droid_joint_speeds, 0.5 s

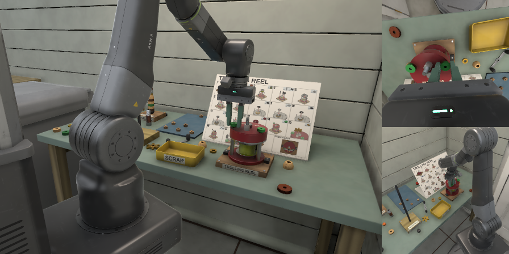R joints -3 28 95 0 57 167, 494 -42 149, 0 0 -100, -28 96 0, 24. Torso joints 362. Base. Camera -208 -483 417, 70 63 -33, 67 -74 2

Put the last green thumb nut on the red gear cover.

[0.00, 0.00, 0.00, 0.00, 0.00, 0.01, 0.65, 0.000, 0.000, 0.000, 0.000]
